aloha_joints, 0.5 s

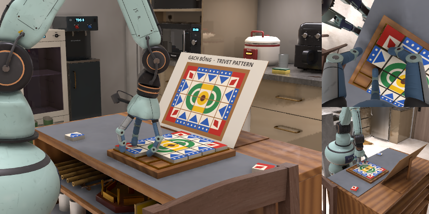R joints 21 21 131 15 34 -33, 287 -89 53, -15 16 -98, 99 0 -15, 68, tips 0 -42 147, 36 21 147, -36 21 147. Torso joints 286. Base. Camera -385 -1038 418, 61 76 -21, 78 -63 0
[0.358, 0.367, 2.280, 0.255, 0.591, -0.575, 0.48, 0.000, -0.042, 0.147, 0.036, 0.021, 0.147, -0.036, 0.021, 0.147, 0.286, 0.000, 0.000, 0.000]

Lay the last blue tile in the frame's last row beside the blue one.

[0.354, 0.335, 2.281, 0.241, 0.622, -0.564, 0.51, 0.000, -0.044, 0.147, 0.038, 0.022, 0.147, -0.038, 0.022, 0.147, 0.286, 0.000, 0.000, 0.000]
